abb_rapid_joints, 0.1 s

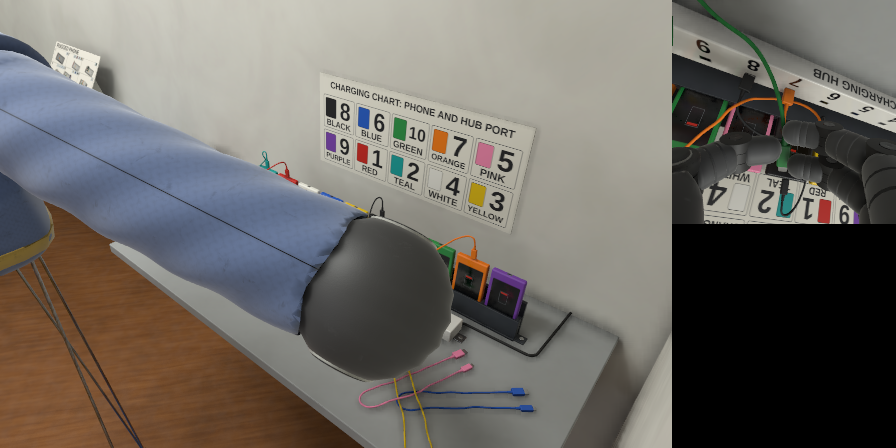R joints 65 72 -112 120 12 -34 -24, 708 -350 974, 77 24 -59, -39 91 -15, 2, tips 0 -14 158, 15 8 161, -15 14 160. Torso joints 913. Base. Camera 39 -950 1661, 58 61 -54, 73 -69 1
MoveAbsJ [65.0,72.2,-111.7,120.3,12.0,-33.7,-23.6], vmax, fine, tool0;
g_MoveTo 2.3;
Set_thumb [0.0,-13.9,158.4];
Set_index [15.2,7.9,161.0];
Set_middle [-15.2,13.8,160.1];
Set_torso [913.1];
Set_base [0.0,0.0,0.0];

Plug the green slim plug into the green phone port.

MoveAbsJ [59.6,71.6,-111.3,118.3,27.9,-30.4,-10.0], vmax, fine, tool0;
g_MoveTo 0.0;
Set_thumb [0.0,-3.3,152.3];
Set_index [15.2,-2.1,154.8];
Set_middle [-15.2,4.6,155.6];
Set_torso [912.1];
